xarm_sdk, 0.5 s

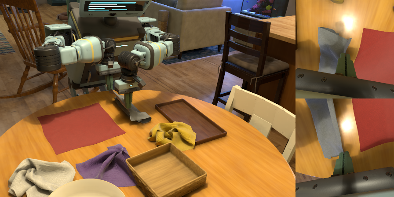R 330 -86 83, 18 0 -98, 0 -100 0, 2. L 530 -87 86, 0 0 -100, -1 -100 0, 2. Base. Camera 1531 -611 717, -75 47 -47, 51 86 5
right.set_servo_cartesian([329.8, -86.0, 83.1, -180.0, -10.5, -0.2])
right.set_gripper_position(16)
left.set_servo_cartesian([530.1, -87.3, 85.8, 179.8, -0.2, -0.4])
left.set_gripper_position(12)
base.move(0.0, 0.0, 0.0)

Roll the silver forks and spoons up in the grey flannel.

right.set_servo_cartesian([329.8, -32.9, 112.0, -179.9, -10.5, -0.2])
right.set_gripper_position(24)
left.set_servo_cartesian([529.5, -33.5, 115.6, 177.4, -0.2, -0.4])
left.set_gripper_position(21)
base.move(0.0, 0.2, 0.0)
